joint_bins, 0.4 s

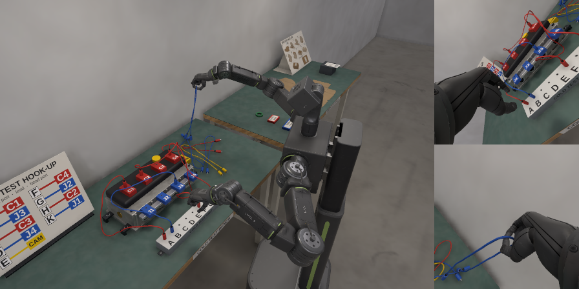R joints 102 46 -77 79 65 -62 33, 689 -257 361, 37 2 -93, 93 6 37, 0, tips 14 35 91, 16 42 92, 6 38 53, -8 36 47, -18 35 43. L joints 106 116 -87 132 86 -56 -1, 379 428 235, 30 12 -95, -92 29 -25, 14, tips 12 -21 105, 13 -58 106, 6 -37 62, -8 -34 55, -18 -33 50. Torso joints 656. Base. Camera -10 1204 1137, 30 -76 -58, -93 -37 1

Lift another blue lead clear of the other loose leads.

154 117 132 113 130 123 122 0 128 128 128 128 128 128 128 128 128 128 128 128 128 128 128 128 128 129 128 128 127 128 45 128 128 128 128 128 128 128 128 128 128 128 128 128 128 128 127 128 128 128
